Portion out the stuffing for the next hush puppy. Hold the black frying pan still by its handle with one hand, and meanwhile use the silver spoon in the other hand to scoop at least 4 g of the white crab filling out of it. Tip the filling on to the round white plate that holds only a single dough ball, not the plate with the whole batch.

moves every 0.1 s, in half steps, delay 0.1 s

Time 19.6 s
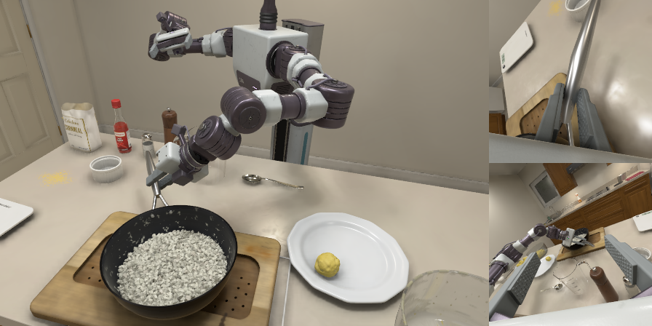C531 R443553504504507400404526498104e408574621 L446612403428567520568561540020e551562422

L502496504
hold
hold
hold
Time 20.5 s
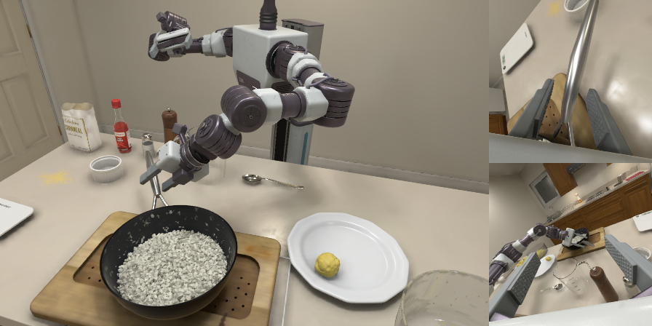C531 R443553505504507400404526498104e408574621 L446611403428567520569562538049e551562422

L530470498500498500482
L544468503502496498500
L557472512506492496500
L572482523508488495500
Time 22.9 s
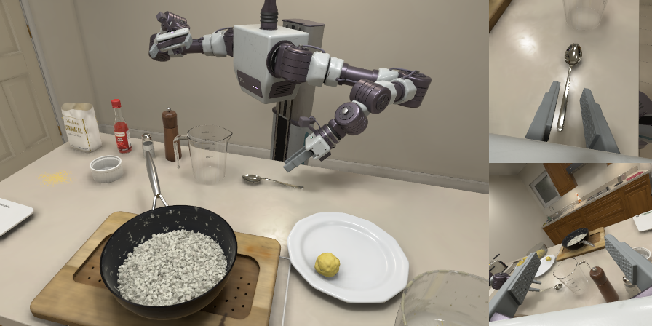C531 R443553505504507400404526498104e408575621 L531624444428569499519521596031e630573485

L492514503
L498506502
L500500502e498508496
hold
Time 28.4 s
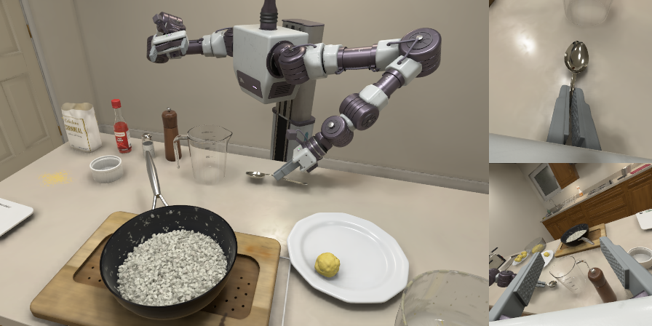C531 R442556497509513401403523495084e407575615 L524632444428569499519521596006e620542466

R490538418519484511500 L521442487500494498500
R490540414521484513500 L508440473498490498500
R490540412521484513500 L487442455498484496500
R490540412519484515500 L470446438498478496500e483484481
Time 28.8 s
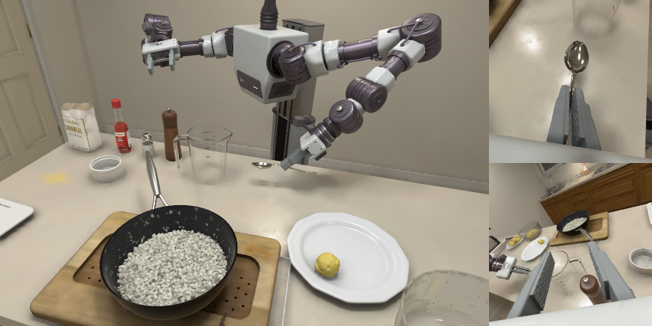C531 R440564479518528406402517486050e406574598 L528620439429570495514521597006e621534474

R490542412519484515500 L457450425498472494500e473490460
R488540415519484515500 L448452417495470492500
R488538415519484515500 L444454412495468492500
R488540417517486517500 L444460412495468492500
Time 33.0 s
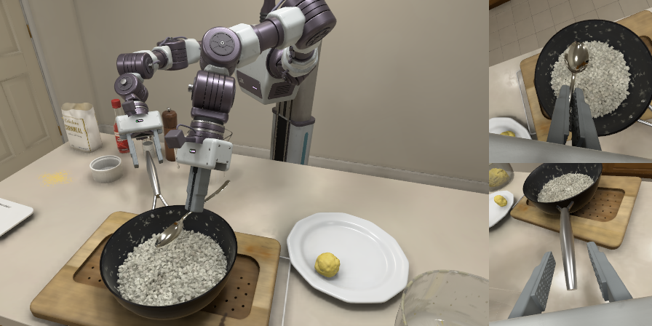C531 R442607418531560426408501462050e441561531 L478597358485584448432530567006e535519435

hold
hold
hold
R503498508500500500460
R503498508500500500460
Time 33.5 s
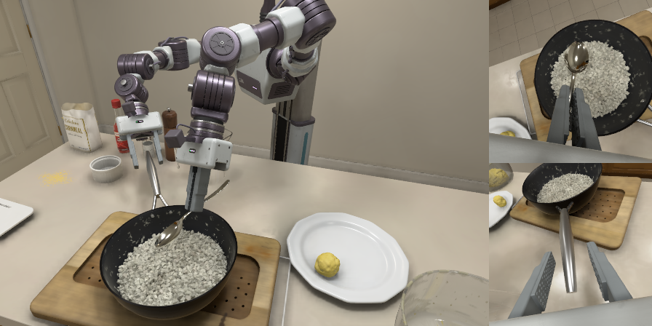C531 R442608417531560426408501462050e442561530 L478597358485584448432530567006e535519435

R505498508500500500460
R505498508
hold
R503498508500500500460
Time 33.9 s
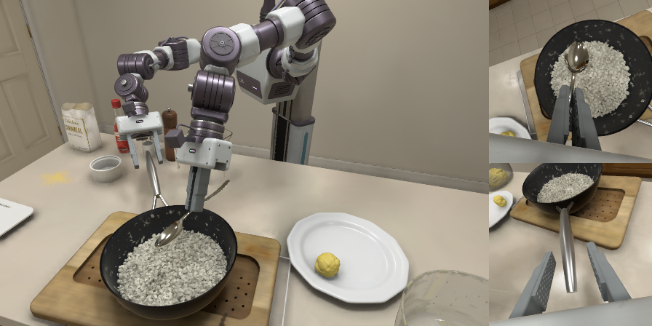C531 R442608417531560426408501462045e443561530 L478597358485584448432530567006e535519435

R503498508500500500460
hold
hold
hold
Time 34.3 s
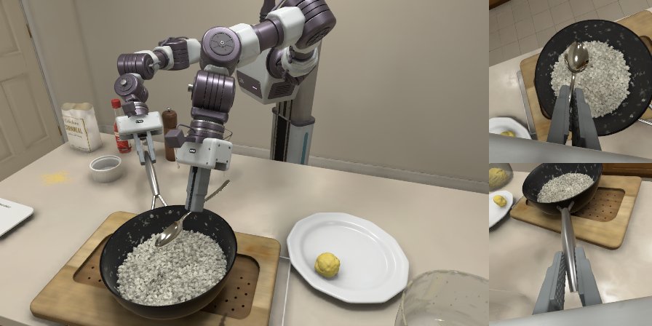C531 R442608418531560427408501462016e443561530 L478597358485584448432530567006e535519435

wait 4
R505498508
hold
L502500504500496500500
L502506504500492500500
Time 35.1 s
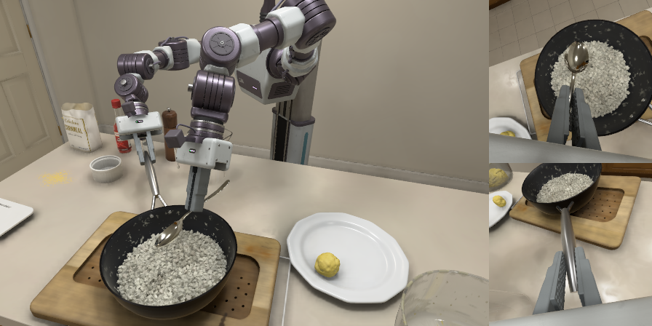C531 R442608417531560426407501462016e443561530 L478597358485584448432530567006e535519435

L502516504500488496500
L504524504501486492500
L504534502503486486500
L504542500505490480500
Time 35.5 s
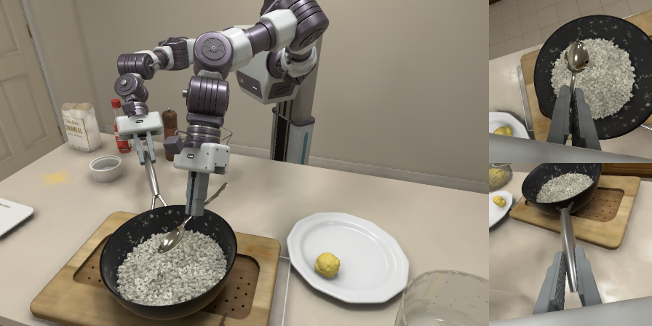C531 R442608417531560426407501462016e443561530 L478601358492585447428531562006e530521435

L504546500506494478500
L502544498507498480500
L502540500505500486500
L500536500503502492500
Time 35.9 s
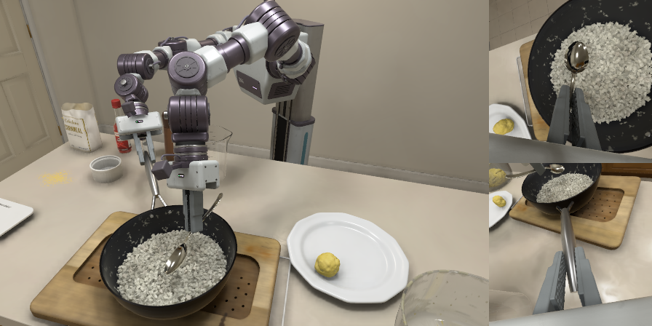C531 R442608417531560426407501462016e443561530 L479610357507587451430539560006e515527436

L498530500502506496500
L492526501500510500500
L486520501498516504500
L480514501496522506500
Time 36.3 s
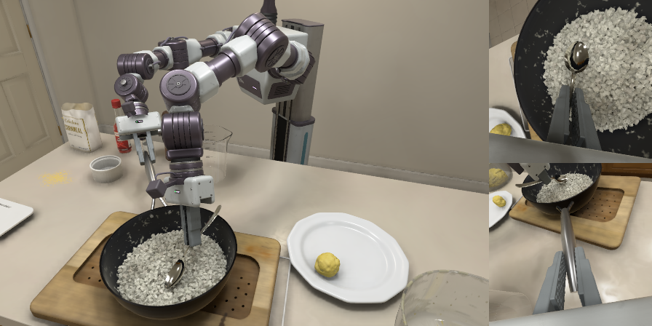C531 R442608417531560426407501462016e443561530 L478618357509588452434541563006e511533435

L476510502497528510500
L474508504497530514500
L476508508499528518500
L479506509503526520500
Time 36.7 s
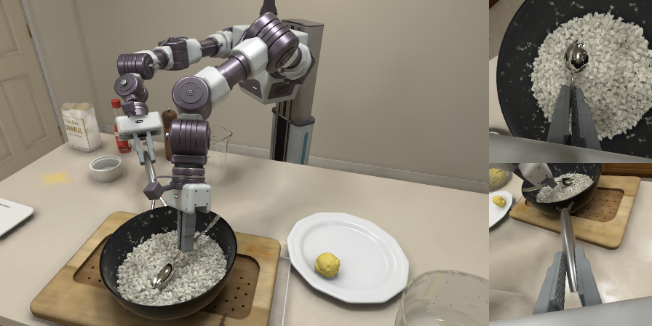C531 R442608417531560426407501462016e443561530 L473621356494586450444539573006e518532433

L481504511509524521500
L485502511513522521500
L487502513516518523500
L489500513520516525500
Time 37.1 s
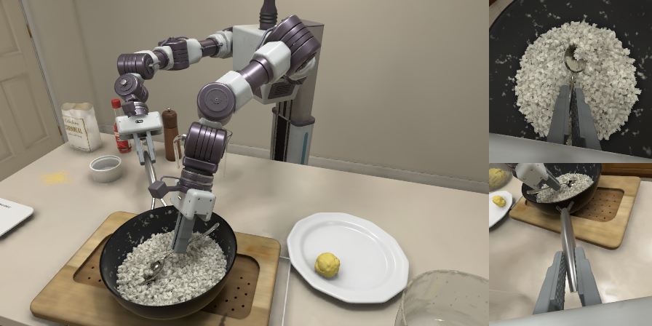C531 R442608417531560426407501462016e443561530 L468622358474586457452527584006e529533429

L491500513522514525500
L491500513522512525500
L491498511520510527500
L491496509520510527500
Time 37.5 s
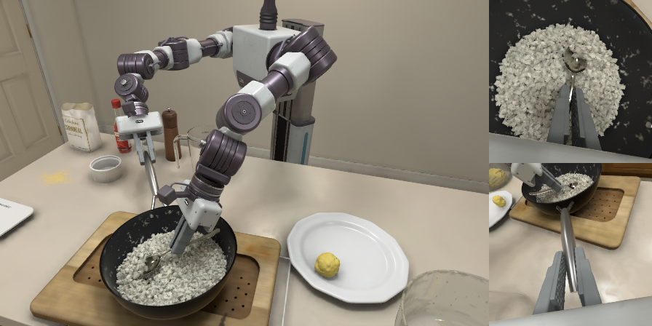C531 R442608417531560426407501462016e442561530 L466623359456585473458507590006e537538426

L490496505518508529500
L490494503514504529500
L490488501506502530500
L492478501500500528500
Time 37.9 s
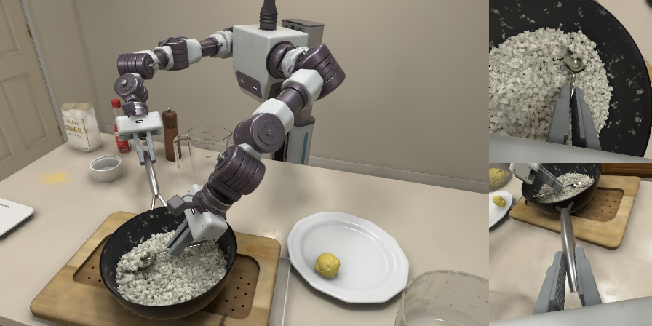C531 R442608417531560426407501462016e442561530 L463623360438578487463487592006e543546424

L496466498496498522500
L498454498495498516500
L500442498495496508500
L502436500496496504500
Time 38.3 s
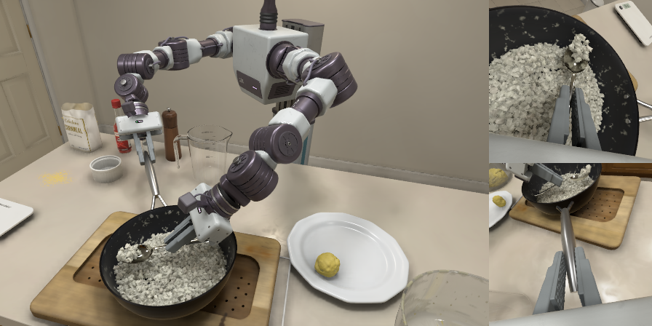C531 R442608417531560426407501462016e442561530 L462617359427567485465483592006e550549423

L506438500498496502500
L506446500498496500500e502484504
L504460502e498492502
L502474502
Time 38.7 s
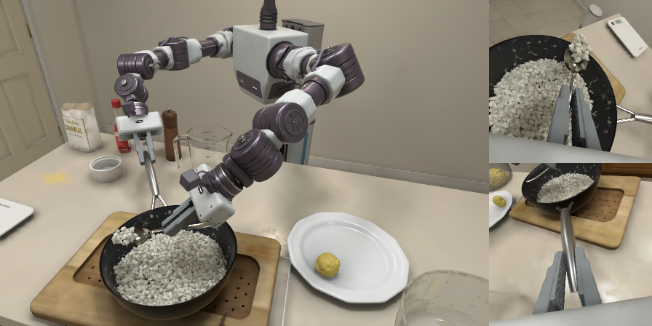C531 R442608417531560426407501462016e443561530 L463606358426565482463484591006e553544425

L502486504
hold
hold
hold
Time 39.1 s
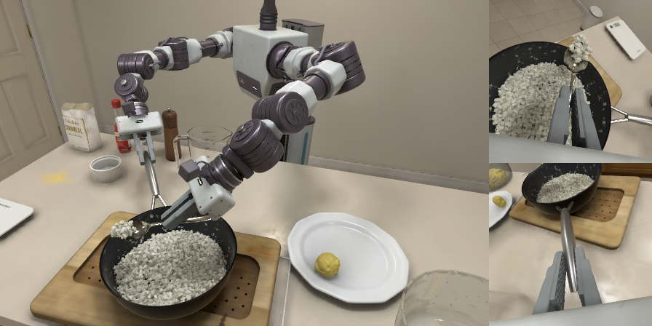C531 R442608417531560426407501462016e442561530 L463602357426565481463484591006e554543425

hold
hold
hold
L510496505
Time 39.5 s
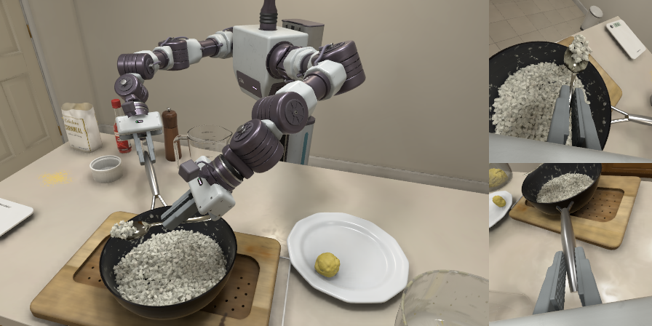C531 R442608417531560426407501462016e442561530 L463602357426565481463484591006e554543425

L520494507
L537490508500504502500
L551488511500506502500
L569490515500508500500
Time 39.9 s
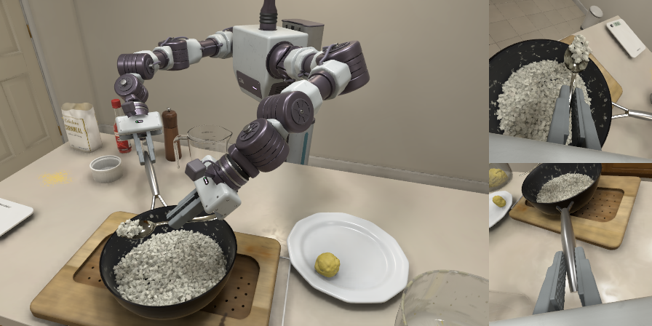C531 R442608417531560426407501462016e443561530 L466602358426565482463484592006e557543425

L579490519500510500500
L585490518500510502500
L589492518500510502500
L591496518500510500500
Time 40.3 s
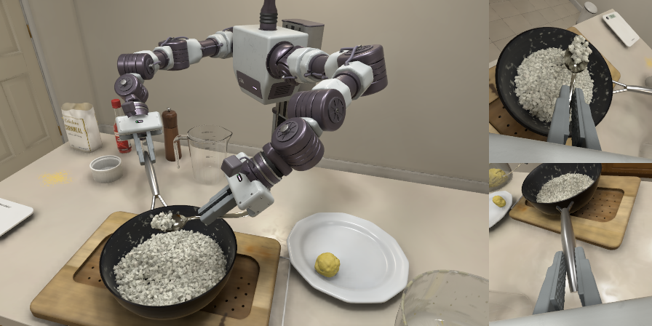C531 R442608417531560426407501462016e443561530 L482600360424564486469484594006e570545427

L592500520500510500500
L592502520500510500500
L592504520502512500500e522526503
L592506522502512500500e514520501
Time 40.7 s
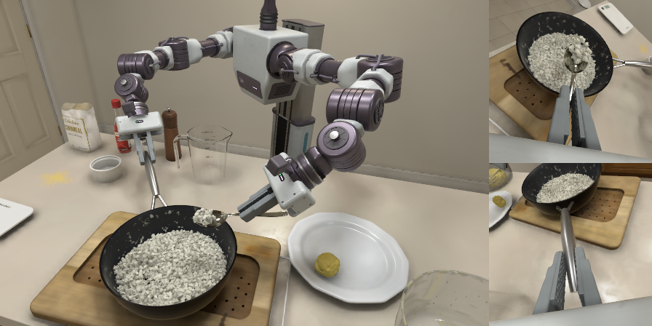C531 R442608417531560426407501462016e442561530 L500601363423563491476484596006e581551430

L592510524502510500500
L592510522500510500500
L594516524500510500500
L594518524500510500500
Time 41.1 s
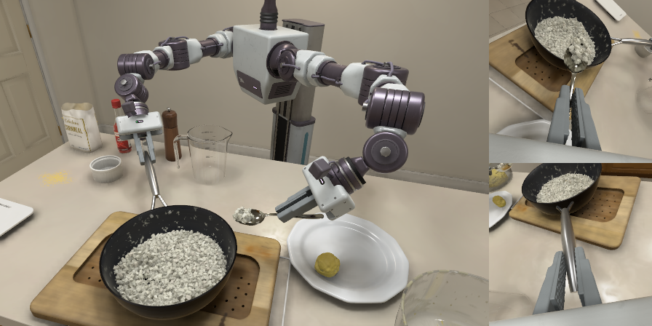C531 R442608417531560426407501462016e442561530 L518603366422563498484483597006e584554431

L594520522500510500500
L592522522500510498500
L590524522500510498500
L590524520500510500500
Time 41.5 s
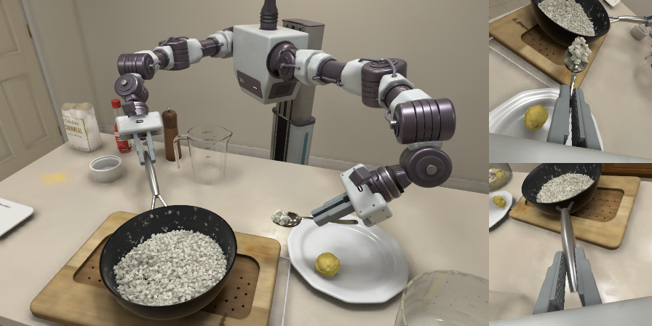C531 R442608417531560426407501462016e442561530 L537608369422562504491483598006e583552431

L588526520500510500500
L586530520500510500500
L583532518500510500500
L581534519500510500500
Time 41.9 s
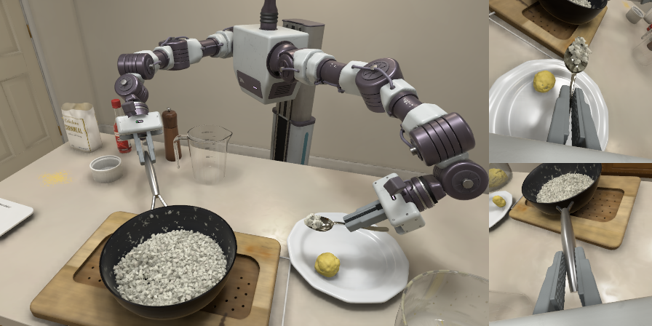C531 R442608417531560426407501462016e442561530 L554614371422562509498483598006e583554430

L577532519498508498500
L567528517494508494500
L553520512491508491500
L534512504487506485500
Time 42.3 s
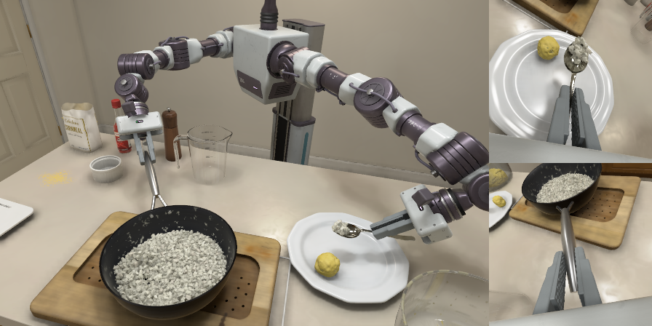C531 R442608417531560426407501462016e442561530 L570621374424563514504484599006e584565431

L520504499481504479500
L510494495476504474500
L506488496476506472500
L502488496480506473500
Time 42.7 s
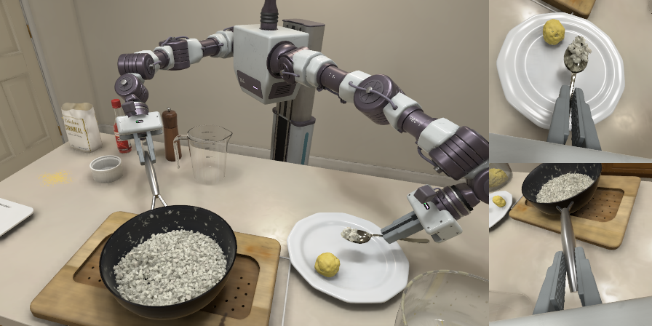C531 R442608417531560426407501463016e442561530 L576623372433574507506496600006e584561431

L500490498484506477500
L500490498485506479500e511458513
L502488496484506477500e532452522
L502486496482504477500e542460529
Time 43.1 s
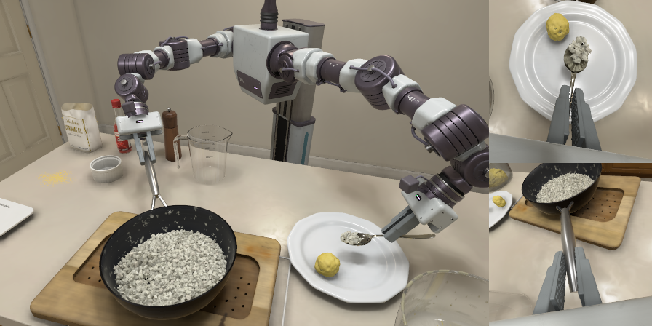C531 R442608417531560426407501462016e442561530 L576621370448585499511507599006e583551431

L500484496480504473500e542468531
L500484496478506471500e544476533
L500484494478506471500e538472533
L498486496478506471500e530472530
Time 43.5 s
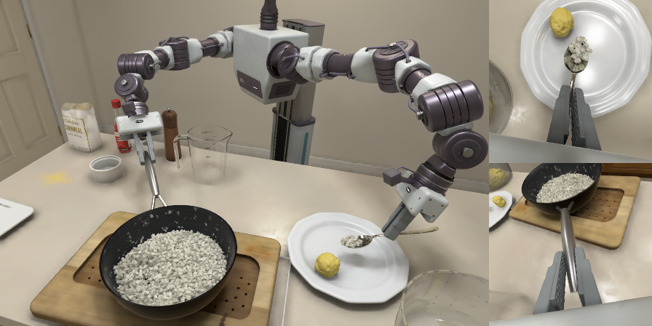C531 R442608417531560426407501462016e443561530 L576619368464593489517518597006e593543438

L496488498478506471500e522474525
L494486498476506472500e517480521
L494488500476506472500
L494488502476508474500
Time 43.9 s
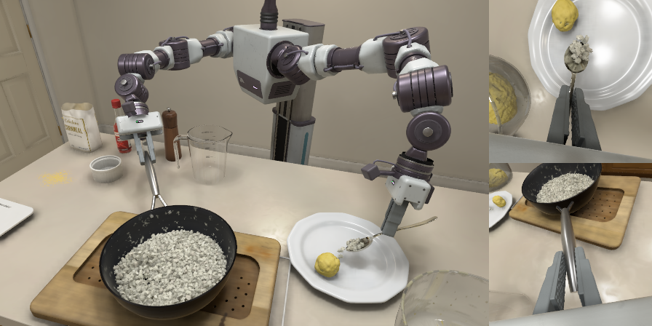C531 R442608417531560426407501463016e443561530 L575617367484595475526529592006e599537445

L494488504476508474500
L494488506476506474500
L492490507476506474500
L492490507476506474500
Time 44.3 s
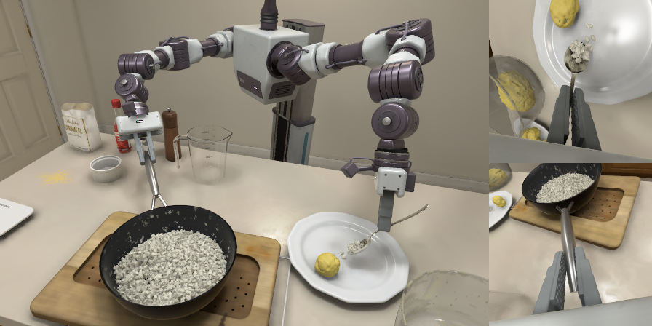C531 R442608417531560426407501463016e443561530 L574615367501591459537538585006e602533449

L493492509476506474500
L493492511474506474500
L493492509478506477500
L495492508481504481500
